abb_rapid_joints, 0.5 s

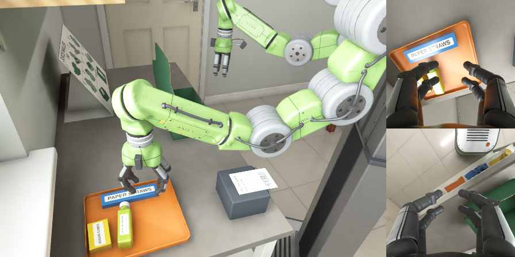R joints 14 -31 84 62 115 154 9, 432 -286 1010, 0 0 -100, -3 100 0, 30, tips 19 -23 147, 18 23 146, -18 23 147, -18 -23 147. L joints 21 6 40 68 116 153 107, 504 360 961, -1 -1 -100, -98 -22 2, 47, tips 19 32 147, 18 -32 147, -18 -32 147, -18 31 147. Torso joints 795. Base. Camera 276 806 1506, 19 -78 -59, -96 -26 3
T_ROB_R: MoveAbsJ [14.2,-31.2,84.3,61.8,114.8,154.0,8.9], vmax, fine, tool0;
T_ROB_R: g_MoveTo 29.7;
T_ROB_R: Set_thumb [18.5,-22.9,146.7];
T_ROB_R: Set_index [18.4,22.8,146.3];
T_ROB_R: Set_middle [-18.4,22.6,146.6];
T_ROB_R: Set_ring [-18.4,-22.7,146.7];
T_ROB_L: MoveAbsJ [21.2,5.7,40.2,67.9,116.1,152.8,107.2], vmax, fine, tool0;
T_ROB_L: g_MoveTo 47.5;
T_ROB_L: Set_thumb [18.6,32.0,147.2];
T_ROB_L: Set_index [18.4,-31.5,147.0];
T_ROB_L: Set_middle [-18.4,-31.7,146.7];
T_ROB_L: Set_ring [-18.4,31.5,146.6];
Set_torso [795.5];
Set_base [0.0,0.0,0.0];

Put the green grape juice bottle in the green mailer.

T_ROB_R: MoveAbsJ [14.2,-31.3,84.4,61.9,114.8,154.0,8.8], vmax, fine, tool0;
T_ROB_R: g_MoveTo 29.9;
T_ROB_R: Set_thumb [18.7,-22.7,146.8];
T_ROB_R: Set_index [18.4,22.6,146.6];
T_ROB_R: Set_middle [-18.4,23.0,146.7];
T_ROB_R: Set_ring [-18.4,-23.1,146.8];
T_ROB_L: MoveAbsJ [27.2,21.9,24.7,63.3,124.8,141.6,124.4], vmax, fine, tool0;
T_ROB_L: g_MoveTo 47.3;
T_ROB_L: Set_index [18.4,-31.3,146.9];
T_ROB_L: Set_middle [-18.4,-32.6,146.7];
T_ROB_L: Set_ring [-18.4,31.5,146.5];
Set_base [0.0,-0.1,0.0];
